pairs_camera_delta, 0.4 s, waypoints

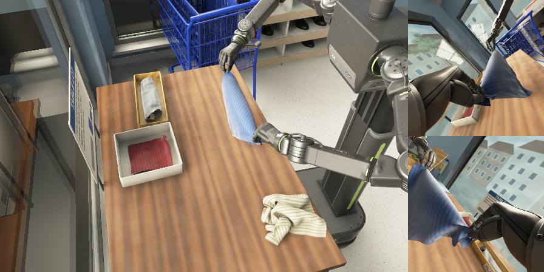R 100 -280 1427, -21 91 35, -58 17 -80, 0, tips 13 30 106, 16 42 105, 2 40 106, -11 39 102, -23 40 91. L 199 5 1161, -26 29 92, 52 85 -12, 0, tips 13 -31 105, 21 -38 104, 5 -39 106, -11 -38 103, -24 -40 92. Base. Camera 1906, -3 -67 -74

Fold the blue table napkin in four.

R: position x=-29 y=+28 z=+16 rotation rx=-0.4 ry=+0.2 rz=+0.7 thumb thumb_x=+3 thumb_y=+26 thumb_z=-11 index index_x=+0 index_y=-14 index_z=-6 middle middle_x=+2 middle_y=-8 middle_z=-5 ring ring_x=+0 ring_y=+1 ring_z=+0 little little_x=+0 little_y=+0 little_z=+0 | L: position x=-29 y=+28 z=+16 rotation rx=-1.5 ry=-2.5 rz=-4.7 thumb thumb_x=+2 thumb_y=-21 thumb_z=-8 index index_x=-4 index_y=+8 index_z=-4 middle middle_x=-1 middle_y=+7 middle_z=-4 ring ring_x=+0 ring_y=+0 ring_z=+0 little little_x=+0 little_y=-1 little_z=+0 | base forward=+0 left=+0 turn_left=+0.0
